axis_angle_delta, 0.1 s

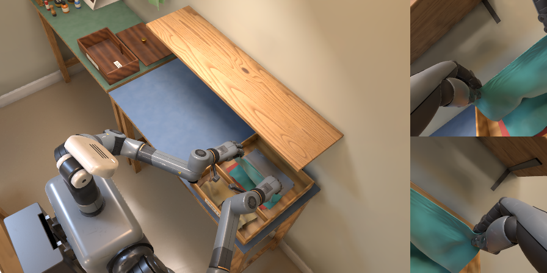R 675 -115 990, 46 3 -89, 88 7 46, 0, tips 17 41 124, 24 51 125, 6 51 125, -13 47 121. L 642 78 981, 47 0 -89, -89 -1 -47, 0, tips 17 -62 118, 26 -70 124, 6 -70 124, -14 -66 121. Base. Camera 42 -456 2259, 36 44 -82, 82 -57 5

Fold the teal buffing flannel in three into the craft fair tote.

right position: -1.6 -0.1 -1.2; rotation: -0.08 1.00 0.00 4.1; thumb: 0.5 3.2 -1.6; index: -0.2 -2.1 -1.0; middle: 0.0 -1.2 -0.7; ring: -0.1 0.0 0.0
left position: -1.7 -0.1 -1.0; rotation: -0.04 1.00 0.00 3.6; thumb: 0.4 -1.5 -0.9; index: -0.1 1.7 -0.5; middle: 0.0 0.7 -0.2; ring: 0.0 0.0 0.0
base: 0.0 0.0 0.0
